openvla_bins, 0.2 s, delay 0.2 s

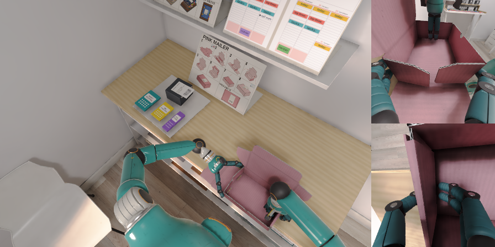R 396 394 1098, 22 63 74, -71 -42 57, 22, tips 0 -20 145, 12 19 146, -12 19 146. L 228 267 1175, 72 69 -9, -67 65 -36, 126, tips 0 90 136, 12 -88 137, -12 -87 139. Base. Camera 1190, -9 -54 -84

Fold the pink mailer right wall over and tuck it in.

128 126 125 133 123 131 50 128 128 128 128 127 128 128 127 128 128 128 128 128 128 128 255 128 128 128 128 128 128 128 128 128 128 128 128
